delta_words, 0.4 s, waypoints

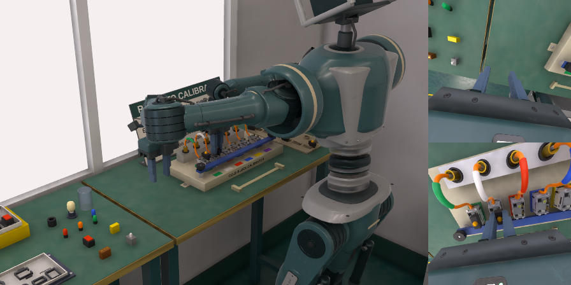R 8 773 1624, -1 100 1, 69 0 72, 14. L -155 722 1348, -1 100 1, 69 0 73, 40. Base. Camera 849, 0 42 91, 100 0 0

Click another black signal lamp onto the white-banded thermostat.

R down 14 tipaway 0 close 14 L left 3 down 2 away 2 tipaway 0 B500500500
